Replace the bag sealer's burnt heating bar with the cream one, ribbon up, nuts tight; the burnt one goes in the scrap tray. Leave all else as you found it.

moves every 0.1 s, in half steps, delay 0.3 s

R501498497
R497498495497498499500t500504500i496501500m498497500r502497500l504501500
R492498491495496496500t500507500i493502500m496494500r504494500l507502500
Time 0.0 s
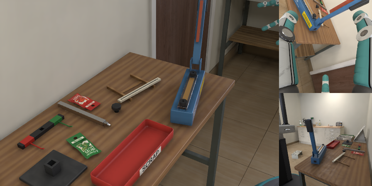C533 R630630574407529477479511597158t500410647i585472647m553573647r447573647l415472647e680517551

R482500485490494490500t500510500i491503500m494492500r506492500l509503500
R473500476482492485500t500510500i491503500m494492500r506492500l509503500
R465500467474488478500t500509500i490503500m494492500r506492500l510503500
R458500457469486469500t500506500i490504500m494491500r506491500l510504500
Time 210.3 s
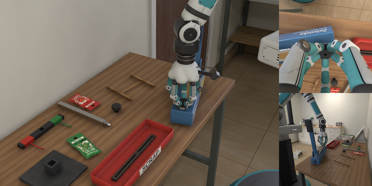C533 R534662484500600500400500493021t500481646i517494646m511515645r489515646l482493646e589513491

R502500499500604500500
R502498499500604500500
R503498501498604501500
R500500500499604503500
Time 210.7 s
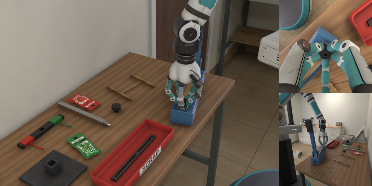C533 R534662484500600500418500558022t500481646i517494646m512515646r489515646l482494645e589513491

R502498499500604500500
R502498499500604500500
R501500502500604500500m493491494l507501497
R503498501500604500500t500504498i497501499m497496498r502495498l503501499
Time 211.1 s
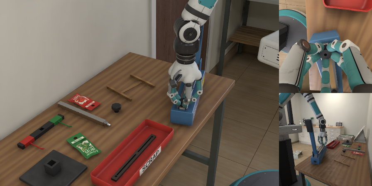C533 R534662484500600500493500600022t500481646i517494646m512515645r489515646l482494645e589513491

R502498499500606500500t500500499i501500500m501500500r500501500l500501500
R502500499500586500500t500499500m501500500l499500500
R503500501501542502500m500501500r499501500
Rt500499500i501500500m500501500l499499500
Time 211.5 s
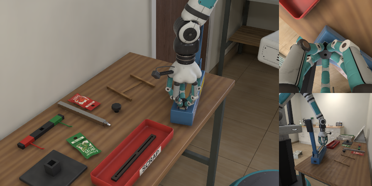C533 R534662484500600500566500576022t500481646i518494646m511516646r489515646l482494646e589513491

R503498501500500500500t500498500i502500500r498501500l498499500
R503498501500482500500t500496500i504499500m502503500r497503500l496499500
R501498502500440500500l497499500
R502498499500408500500t500497500i503499500r497503500l497499500
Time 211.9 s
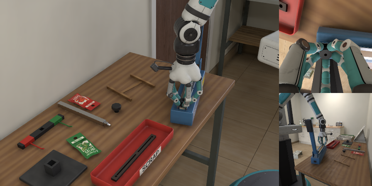C533 R534662484499600500589500545026t500480646i519494646m513517646r489517647l481494646e589513491

R502498499500396500500i502499500m501502500l498499500
R503498501500396500500t500499500l498499500
R503498501500396500500i502499501l498499501
R503498501500396500500m500501501
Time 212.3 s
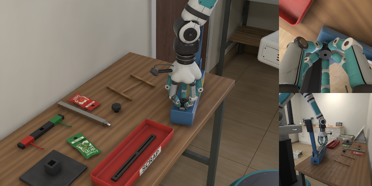C533 R534662484500600500565500576033t500476646i523493646m515519646r486520646l478493646e589513491

R502498499500396500500
R501498502500396500500t500499500
R501498502500396500500
R503498501500396500500
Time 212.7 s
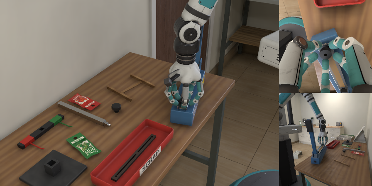C533 R534662484500600500492500600035t500475646i524492646m515521646r485521646l476492646e589513491

R502500499500396500500
R502500499500396500500
R503498501500396500500
R503498501500396500500
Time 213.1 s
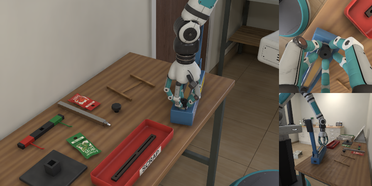C533 R534662484500600500424500565036t500474646i525492647m515521647r485521646l475492647e589513491

R503498501500396500500
R502498499500396500500
R502498499501396502500
R503498501501396502500
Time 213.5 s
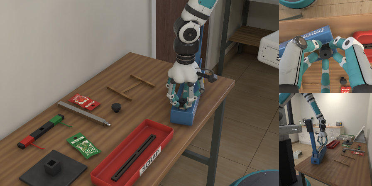C533 R534662484500600500400500502036t500474646i525492647m515521647r485521646l475492647e589513492

R503498501500396500500
R503498501500396500500
R503498501500396500500
R503498501500396500500
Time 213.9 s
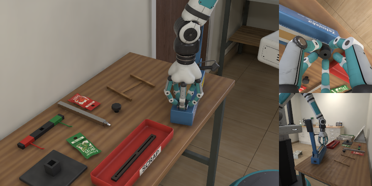C533 R534662484499600500435500424036t500474646i525492647m515521647r485521646l475492647e589513491

R500498500501398502500
R502498499501396502500
R503498501500396500500
R503498501500396500500t500501501i498501500m499498500r501499500l502501500
